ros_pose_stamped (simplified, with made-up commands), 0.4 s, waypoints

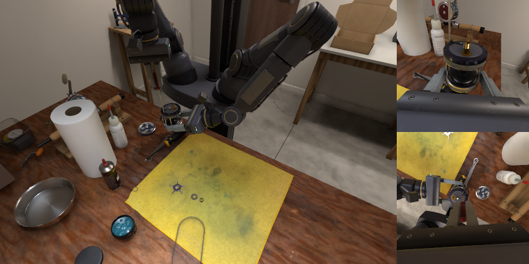R 450 79 246, -3 8 -100, 56 -83 -8, 11. L 412 99 73, 30 -89 -34, -95 -32 0, 69. Base. Camera 863 514 594, -60 -41 -69, -56 83 0
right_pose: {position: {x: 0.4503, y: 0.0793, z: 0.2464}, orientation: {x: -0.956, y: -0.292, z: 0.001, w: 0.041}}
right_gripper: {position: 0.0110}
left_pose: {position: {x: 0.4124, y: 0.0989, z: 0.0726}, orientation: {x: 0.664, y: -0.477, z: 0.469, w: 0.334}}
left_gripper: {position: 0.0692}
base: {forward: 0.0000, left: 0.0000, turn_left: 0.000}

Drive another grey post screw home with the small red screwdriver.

right_pose: {position: {x: 0.4507, y: 0.0774, z: 0.2399}, orientation: {x: -0.999, y: -0.024, z: 0.010, w: 0.039}}
right_gripper: {position: 0.0000}
left_pose: {position: {x: 0.4123, y: 0.0991, z: 0.0732}, orientation: {x: 0.664, y: -0.477, z: 0.470, w: 0.334}}
left_gripper: {position: 0.0594}
